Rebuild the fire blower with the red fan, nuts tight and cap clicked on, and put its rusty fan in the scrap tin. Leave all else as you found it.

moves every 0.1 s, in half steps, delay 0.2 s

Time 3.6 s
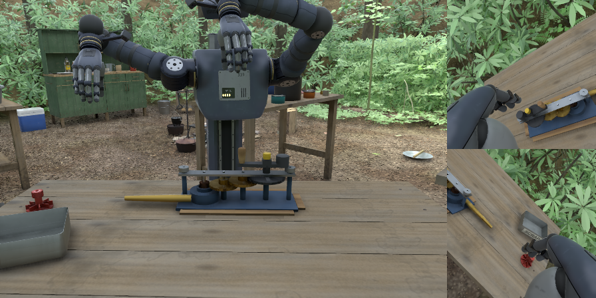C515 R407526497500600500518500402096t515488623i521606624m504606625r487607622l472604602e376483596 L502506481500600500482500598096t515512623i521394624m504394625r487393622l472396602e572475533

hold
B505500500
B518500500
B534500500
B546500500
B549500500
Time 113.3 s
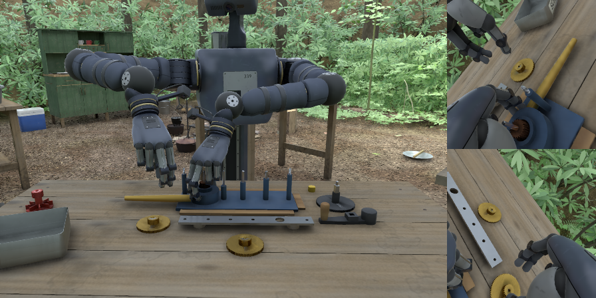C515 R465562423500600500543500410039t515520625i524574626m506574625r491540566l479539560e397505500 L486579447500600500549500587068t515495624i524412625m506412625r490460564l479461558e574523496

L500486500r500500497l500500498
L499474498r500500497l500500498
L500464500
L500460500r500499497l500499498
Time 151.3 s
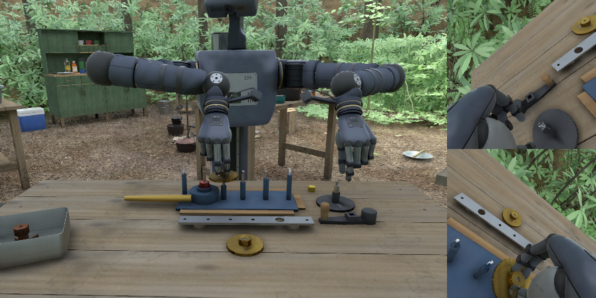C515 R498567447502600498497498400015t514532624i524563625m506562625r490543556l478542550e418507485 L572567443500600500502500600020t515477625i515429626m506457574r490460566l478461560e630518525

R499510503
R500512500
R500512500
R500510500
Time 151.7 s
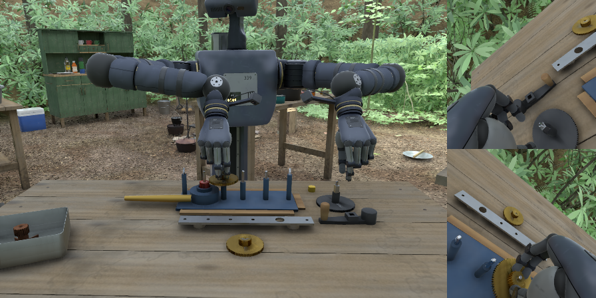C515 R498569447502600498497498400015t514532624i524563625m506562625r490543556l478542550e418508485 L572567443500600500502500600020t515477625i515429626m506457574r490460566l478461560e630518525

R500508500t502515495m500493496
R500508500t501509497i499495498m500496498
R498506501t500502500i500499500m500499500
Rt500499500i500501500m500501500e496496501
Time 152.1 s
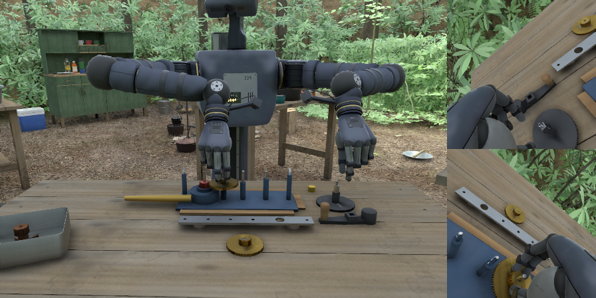C515 R498571447502600498497498400015t514532624i524563625m506562625r490543556l478542550e418510485 L572567443500600500502500600020t515477625i515429626m506457574r490460566l478461560e630518525

R501500502t500498500i500503500m500503500
R501500502t500497500i500504500m500504500
Rt500494500i500506500m500507500r500499501l500499501
Rt501490500i500507500m500509500r500499502l501497503
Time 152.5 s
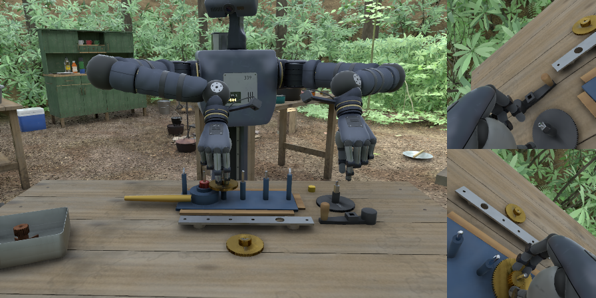C515 R498572447502600498497498400021t514529624i524566625m506565625r490543556l478542550e418509485 L572567443500600500502500600020t515477625i515429626m506457574r490460566l478461560e630518525

Rt501490500r500500505l500499504
Ri500503500r500499504l501499503
Rt500498500m501501500r500499506l501500506
Rt500501500r500499505
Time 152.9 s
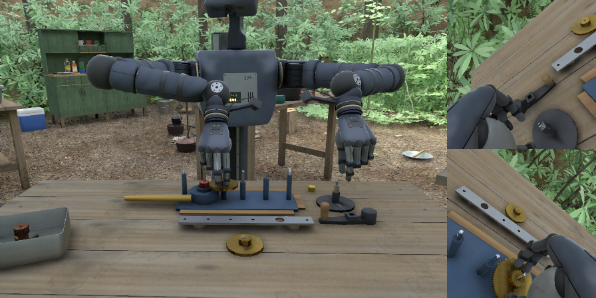C515 R498572447502600498497498400039t515519624i524573625m506573625r490542560l478540554e418509485 L572567443500600500502500600020t515477625i515429626m506457574r490460566l478461560e630518525

Rr500499504
Rr500500502
Rr500500501
hold
R500492500
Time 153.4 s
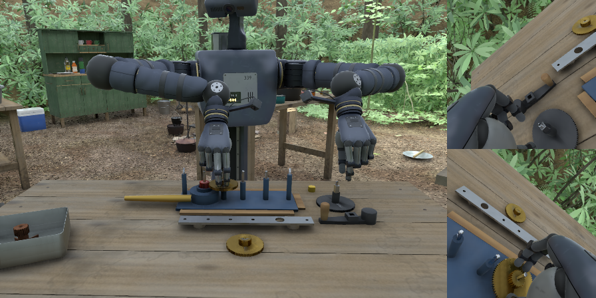C515 R498572447502600498497498400039t515520624i524573625m507574625r490540566l479539559e418509485 L572567443500600500502500600020t515477625i515429626m506457574r490460566l478461560e630518525

R500472500
R503456490
R507454467
R510468441e521482492
R515494420e533492485
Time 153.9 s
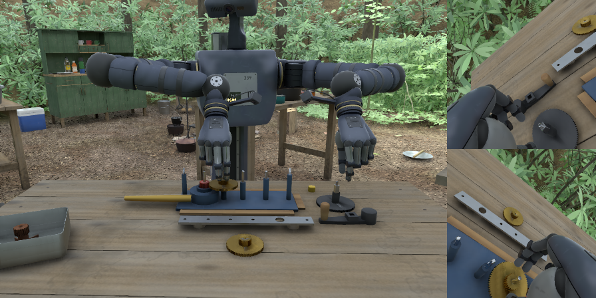C515 R498565446502600498497498400039t515520624i524573625m507574625r490540566l479539559e419506485 L572567443500600500502500600020t515477625i515429626m506457574r490460566l478461560e630518525

R518518407501500502500
R519530403
R519534403501500502500
R519536403
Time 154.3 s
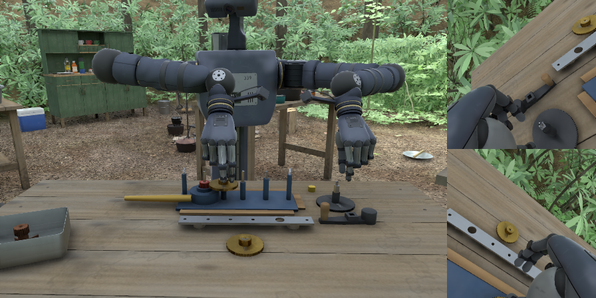C515 R502565428501600499497499400039t515520624i524573625m507574625r490540566l479539559e427507481 L572567443500600500502500600020t515477625i515429626m506457574r490460566l478461560e630518525

R519536403500500500500e563524480
R518536406500500500500e570522482
R516532417
R511524438
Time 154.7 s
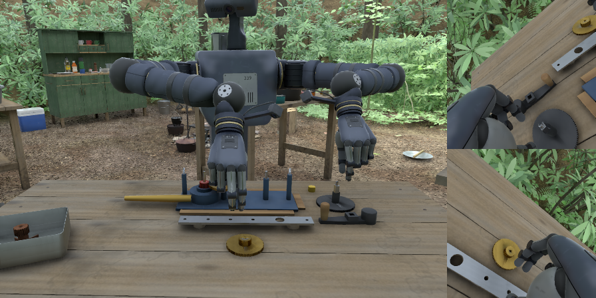C515 R506572408501600501497501400039t515520624i524573625m507574625r490540566l479539559e441513477 L572567443500600500502500600020t515477625i515429626m506457574r490460566l478461560e630518525

R507516461498500501500
R504508481
hold
hold
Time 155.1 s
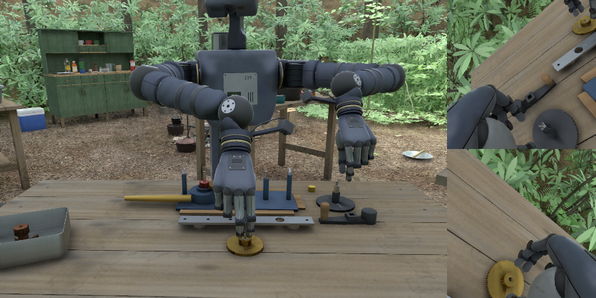C515 R508577396500600501497501400039t515520624i524573625m507574625r490540566l479539559e450517475 L572567443500600500502500600020t515477625i515429626m506457574r490460566l478461560e630518525

hold
R499508503
R499516503
R501522502
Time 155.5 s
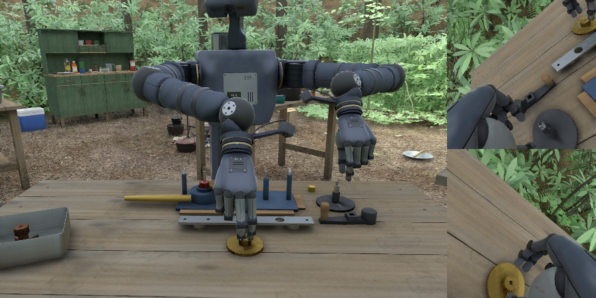C515 R508577396500600500497500400039t515520624i524573625m507574625r490540566l479539559e450517475 L572567443500600500502500600020t515477625i515429626m506457574r490460566l478461560e630518525

R500520500t500504500i499496500m500496500
R500518500t500512500i499489500m500488500
R500512500i500489500m500488500
R500506500t500511500i500488500m500488500
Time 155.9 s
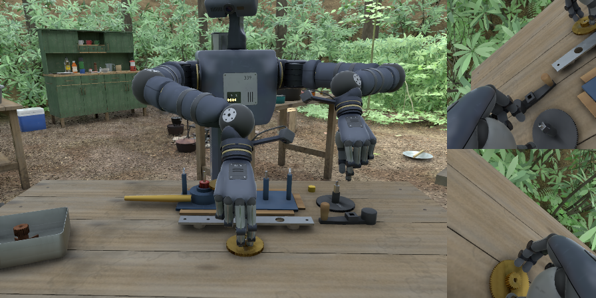C515 R508581396500600500497500400034t515522624i524571625m507571625r490540566l479539559e450519475 L572567443500600500502500600020t515477625i515429626m506457574r490460566l478461560e630518525

Rt500503500i500498500m500497500
Rt501504498i499498499m499498498
R501502502t501512496i499495498m499495497r500500497l500500498
Rt502518494i498492497m499492496
